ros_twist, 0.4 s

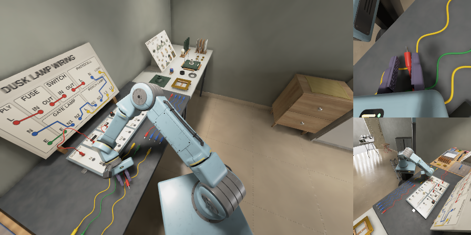R 224 369 31, -74 -24 -64, -30 95 -1, 24. Base. Camera 15 165 677, 63 -17 -76, -26 -97 0

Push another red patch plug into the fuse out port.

twist: {linear: {x: 0.000, y: -0.001, z: -0.038}, angular: {x: 0.00, y: 0.01, z: 0.02}}
gripper: {position: 0.024}
cmd_vel: {linear: {x: 0.000, y: 0.000}, angular: {z: 0.000}}
